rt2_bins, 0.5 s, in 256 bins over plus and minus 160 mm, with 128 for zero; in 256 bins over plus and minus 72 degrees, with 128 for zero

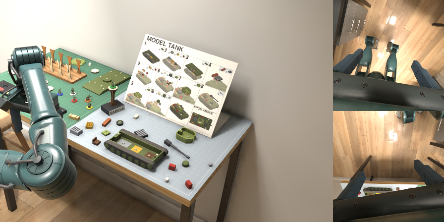R 305 -354 267, 0 0 -100, 0 100 0, 110. L 351 -28 323, 0 0 -100, 0 -100 0, 110. Base. Camera -362 -868 888, 80 21 -56, 30 -95 7

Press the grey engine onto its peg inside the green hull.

0 128 128 128 128 128 128 0 128 128 128 128 128 128 0 142 129 124
